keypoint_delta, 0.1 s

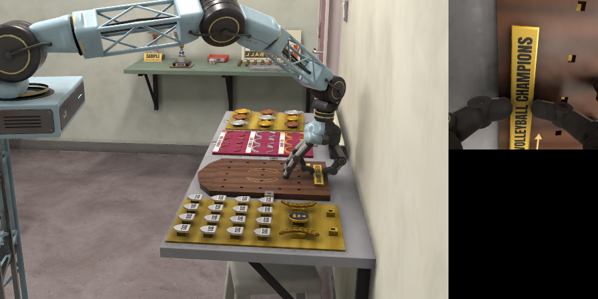R 293 627 1706, -7 100 0, -99 -7 12, 21, tips 0 -25 158, 30 98 175, 0 19 160, -30 98 174. Base. Camera 651, 0 30 95, 100 0 0

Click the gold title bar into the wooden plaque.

R500500500495500501504501500t500501500i500500500m500499500 B500500500
